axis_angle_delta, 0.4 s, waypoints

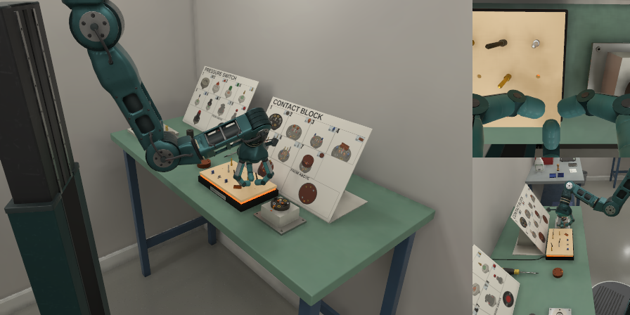R 449 99 73, 1 0 -100, 2 -100 0, 16, tips 0 -16 136, 14 8 136, -15 9 137. Base. Camera 288 -900 650, 10 90 -43, 99 -11 -1

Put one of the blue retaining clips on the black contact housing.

position: -6.4 6.5 -0.6; rotation: 0.00 0.09 -1.00 0.5; gripper: 1.7; thumb: 0.0 0.0 0.0; index: 0.0 0.0 0.0; middle: 0.0 0.0 0.0
base: 0.0 0.0 0.0
